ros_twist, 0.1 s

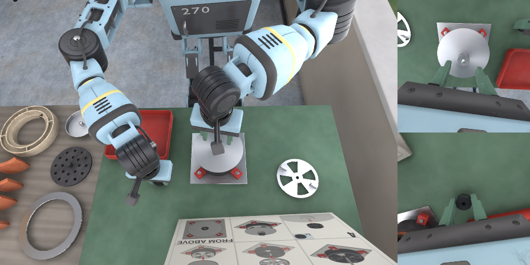R 653 -177 878, 0 0 -100, -10 -100 0, 31. L 576 0 990, -1 0 -100, -24 -97 0, 53. Base. Camera 850 -5 1569, -45 -7 -89, 1 100 -8

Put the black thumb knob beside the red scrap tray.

right_twist: {linear: {x: -0.002, y: -0.001, z: -0.039}, angular: {x: 0.00, y: 0.00, z: 0.00}}
right_gripper: {position: 0.000}
left_twist: {linear: {x: -0.001, y: -0.010, z: -0.007}, angular: {x: 0.00, y: 0.00, z: 0.00}}
left_gripper: {position: 0.053}
cmd_vel: {linear: {x: 0.000, y: 0.000}, angular: {z: 0.00}}
